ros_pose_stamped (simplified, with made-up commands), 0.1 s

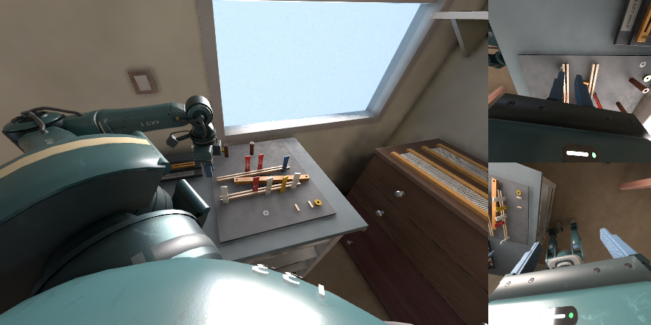R 390 -145 473, 0 0 -100, 0 -100 0, 110. L 264 420 165, -1 1 -100, 66 75 0, 20. Base. Head 47 42. Camera 86 61 548, 51 54 -67, 73 -68 0
right_pose: {position: {x: 0.3903, y: -0.1454, z: 0.4726}, orientation: {x: 1.000, y: 0.000, z: 0.000, w: 0.000}}
right_gripper: {position: 0.1100}
left_pose: {position: {x: 0.2642, y: 0.4198, z: 0.1650}, orientation: {x: -0.354, y: -0.935, z: -0.004, w: 0.005}}
left_gripper: {position: 0.0203}
base: {forward: 0.0000, left: 0.0000, turn_left: 0.000}
head: {pan: 0.821, tilt: 0.734}

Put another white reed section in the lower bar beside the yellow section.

right_pose: {position: {x: 0.3903, y: -0.1455, z: 0.4725}, orientation: {x: 1.000, y: 0.000, z: 0.000, w: 0.000}}
left_pose: {position: {x: 0.2804, y: 0.3830, z: 0.1580}, orientation: {x: -0.362, y: -0.932, z: 0.001, w: 0.002}}
base: {forward: 0.0000, left: -0.0001, turn_left: 0.000}
